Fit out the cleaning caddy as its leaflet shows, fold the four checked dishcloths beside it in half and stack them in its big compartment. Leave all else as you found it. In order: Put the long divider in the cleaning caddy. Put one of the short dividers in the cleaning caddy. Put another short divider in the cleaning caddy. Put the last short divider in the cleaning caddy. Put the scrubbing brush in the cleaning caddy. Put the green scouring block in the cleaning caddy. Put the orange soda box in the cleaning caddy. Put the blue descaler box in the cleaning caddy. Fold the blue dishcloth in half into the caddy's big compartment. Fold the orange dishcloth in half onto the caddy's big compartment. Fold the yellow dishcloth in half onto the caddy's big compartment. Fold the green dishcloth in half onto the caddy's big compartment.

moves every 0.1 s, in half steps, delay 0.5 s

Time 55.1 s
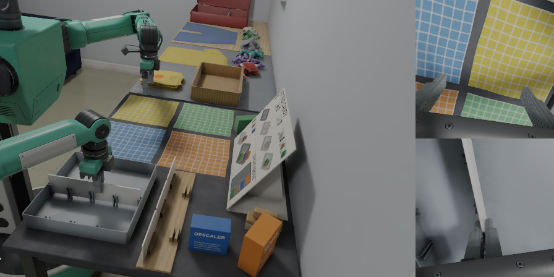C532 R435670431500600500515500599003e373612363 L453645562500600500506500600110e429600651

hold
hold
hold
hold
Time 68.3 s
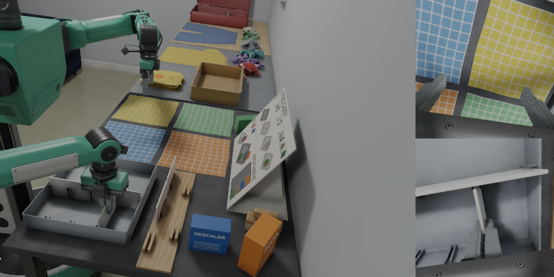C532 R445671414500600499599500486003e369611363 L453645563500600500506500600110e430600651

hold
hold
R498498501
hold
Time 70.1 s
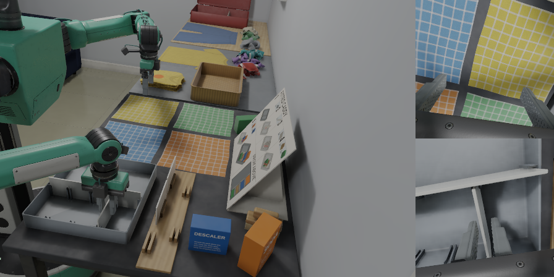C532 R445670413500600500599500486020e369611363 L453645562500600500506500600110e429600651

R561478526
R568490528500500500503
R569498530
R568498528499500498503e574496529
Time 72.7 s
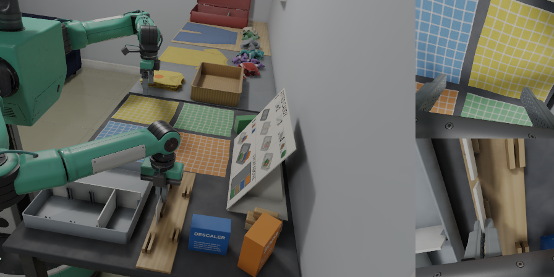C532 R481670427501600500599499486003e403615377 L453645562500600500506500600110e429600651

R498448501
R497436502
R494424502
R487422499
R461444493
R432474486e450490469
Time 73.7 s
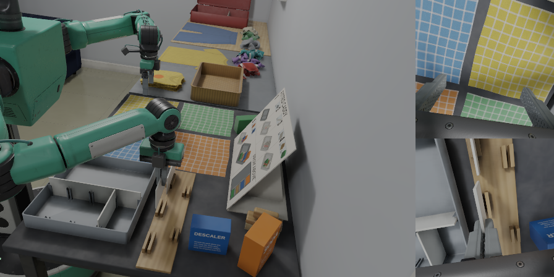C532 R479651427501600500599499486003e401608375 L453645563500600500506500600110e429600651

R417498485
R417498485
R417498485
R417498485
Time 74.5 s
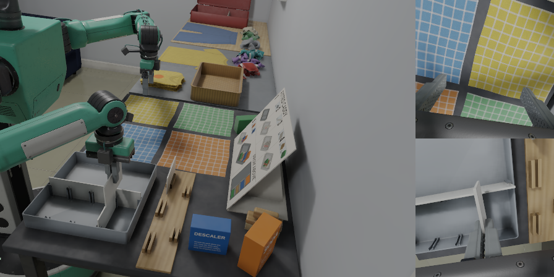C532 R444649420501600500599499486003e369608363 L453645562500600500506500600110e429600651

R490512500
hold
R498498501
hold
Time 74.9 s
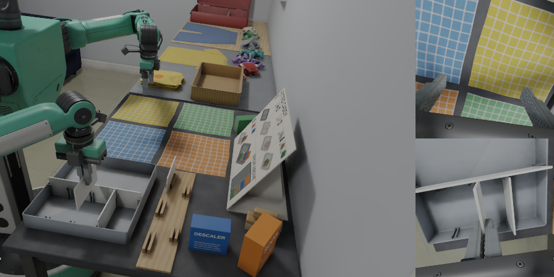C532 R428650417501600500599499486003e355607361 L453645562500600500506500600110e429600651

hold
R498500501
R498502501
R498504501
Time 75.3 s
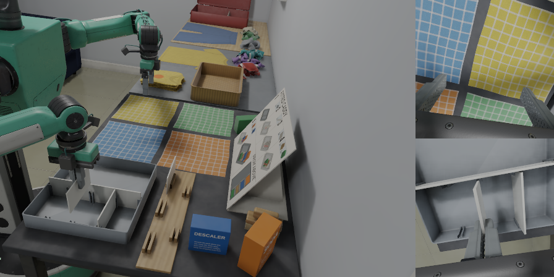C532 R427652416501600500599499486003e354607361 L453645562500600500506500600110e430600651

R498506501
R498508501
R498508501
R498508501
R498510501
R498510501
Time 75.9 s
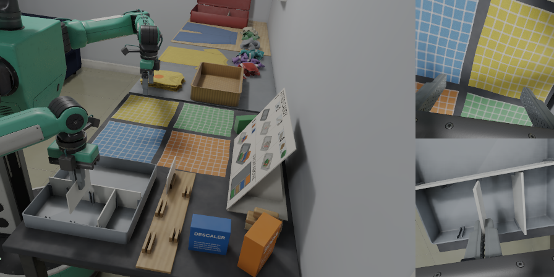C532 R427654416501600500599499486003e353608361 L453645562500600500506500600110e430600651

R498508501
R498508501
R498510501
R498510501
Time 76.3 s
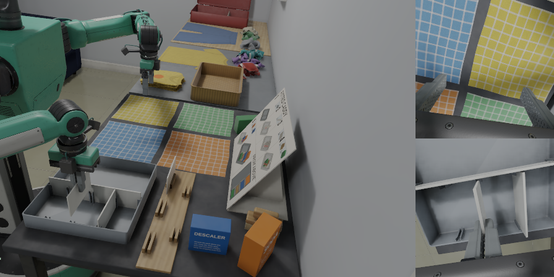C532 R427656416501600500599499486003e353608361 L453645562500600500506500600110e430600651

R498508501
R498508501
R498508501
R498508501
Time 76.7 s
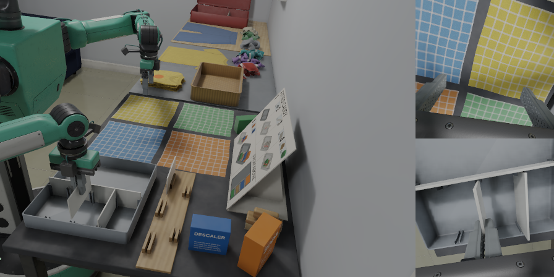C532 R427658416501600500599499486003e353608360 L453645562500600500506500600110e430600651

R499508503
R499510503
R499510503502500499500
R500512500
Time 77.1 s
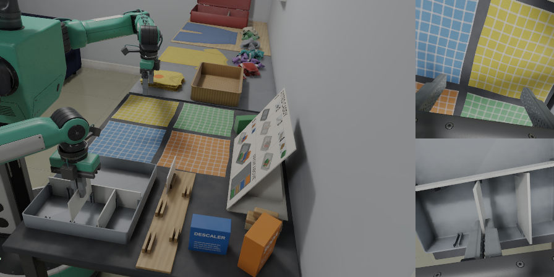C532 R427661416501600500599499486003e353608360 L453645562500600500506500600110e430600651

R500512500
R498512501
R498512501
R500512500
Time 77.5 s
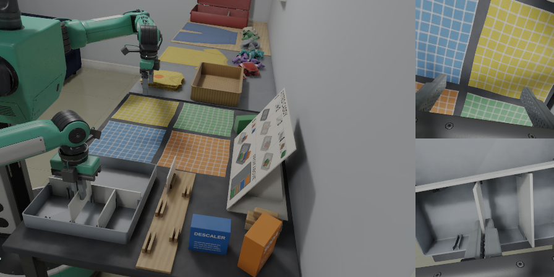C532 R427663416500600500599500485003e353609360 L453645562500600500506500600110e430600651

R500510500
R498510501
R499512503
R501512502
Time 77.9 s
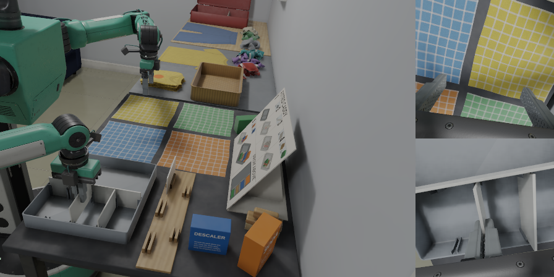C532 R427665416501600501599500485003e353609360 L453645562500600500506500600110e429600651

R500512500
R500512500
R498512501
R498510501
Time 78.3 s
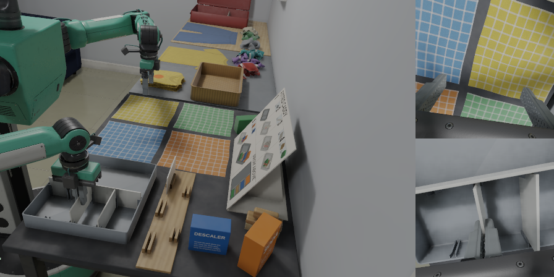C532 R427667416501600501599499485003e353609360 L453645562500600500506500600110e430600651

R500510500
R500510500
R500512500
R500500500500500500500
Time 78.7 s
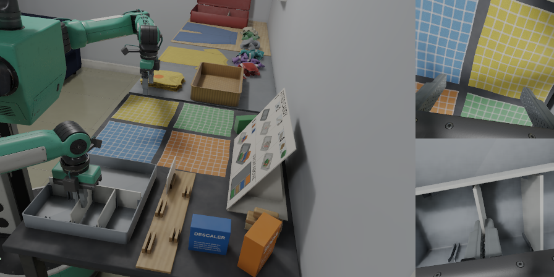C532 R427670416500600501599500486003e353609361 L453645562500600500506500600110e430600651

hold
hold
hold
hold
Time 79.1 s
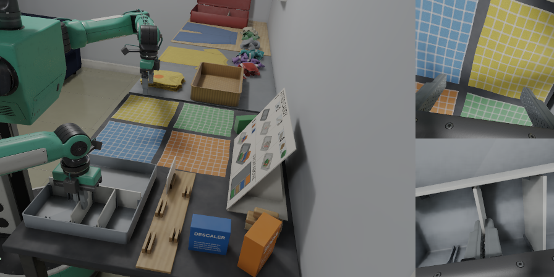C532 R427671416501600500599499485003e353609361 L453645563500600500506500600110e430600651

hold
R498500501502500499517
hold
hold
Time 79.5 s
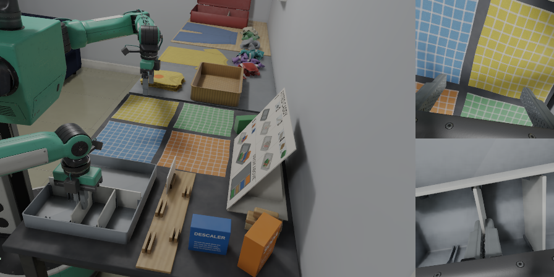C532 R427671416500600500599500485003e354610361 L453645562500600500506500600110e430600651

hold
hold
hold
R498482501
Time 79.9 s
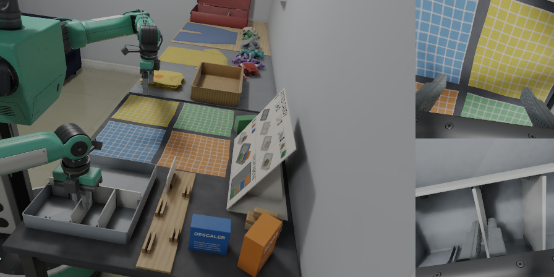C532 R427671416500600501599500485020e353609361 L453645562500600500506500600110e430600651

R498466501499500498503
R498450501
R503440505
R525450522
R548468537
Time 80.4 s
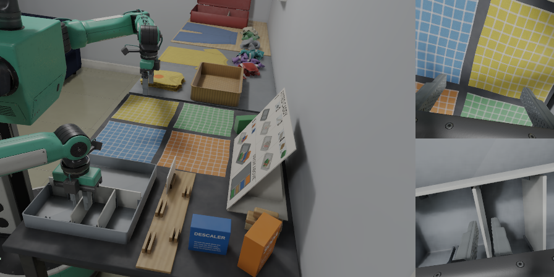C532 R427669416501600501599499485020e353609361 L453645562500600500506500600110e430600651

R563484549
R567494551500500500503
R565496552
R565496552e593502528
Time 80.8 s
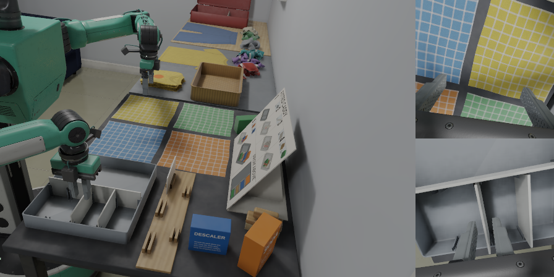C532 R431659419501600501599499485023e356609361 L453645562500600500506500600110e430600651

R565498552
R565498552
R565498552
R567498551
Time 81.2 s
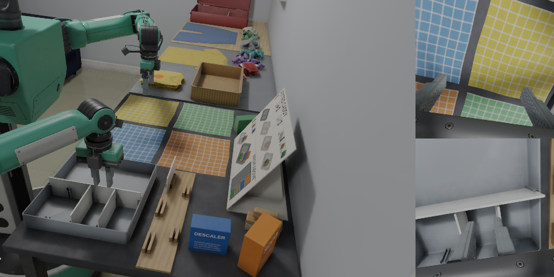C532 R445657429501600501599499485026e377611365 L453645562500600500506500600110e430600651

R567498551
R567498551
R565498552
R564500551
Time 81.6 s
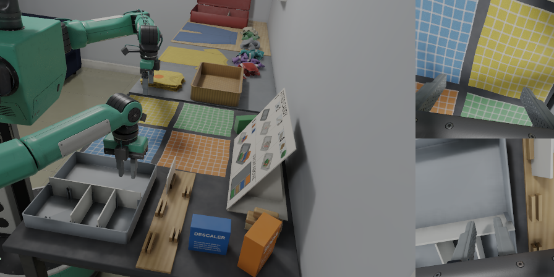C532 R460657440501600501599499485026e395612372 L453645562500600500506500600110e430600651

R563504549
R558514545
R537536528
R511554509
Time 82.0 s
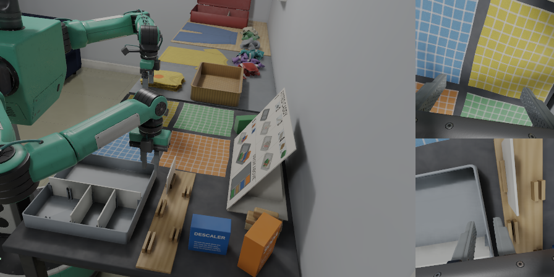C532 R474657450501600501599499485026e411613383 L453645562500600500506500600110e429600651

R499550498
R497536499
R497518499
R498506501
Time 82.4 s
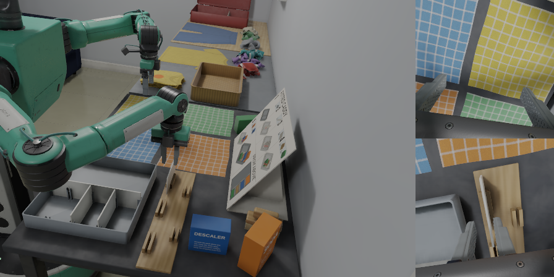C532 R486663459501600501599500485026e421615393 L453645563500600500506500600110e429600651

hold
hold
hold
hold
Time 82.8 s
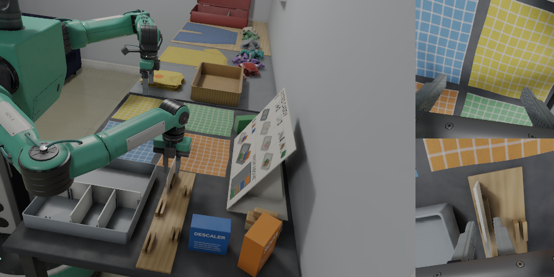C532 R486670459501600501599499485026e421619393 L453645562500600500506500600110e429600651

hold
R499496498
hold
R497498499
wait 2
R497498499500500500474
hold
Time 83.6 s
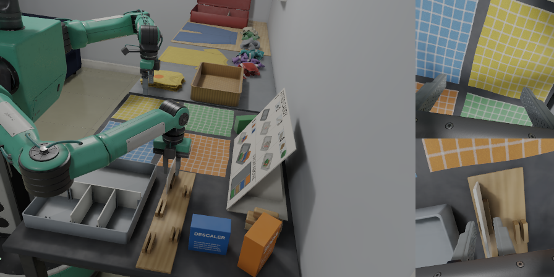C532 R486670459501600501599499485026e421619393 L453645563500600500506500600110e429600651

hold
hold
hold
hold
R500484500
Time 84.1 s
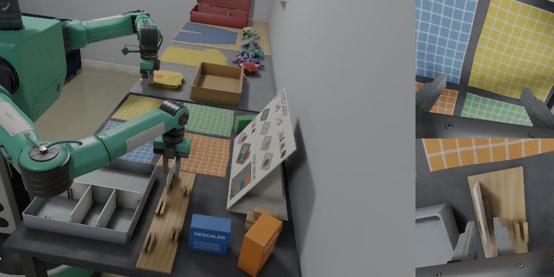C532 R486670459501600501599499485003e421619392 L453645563500600500506500600110e429600651

R498466501
R498446501
R497434499
R493422497498500501500e503464501
R485422493e502460499
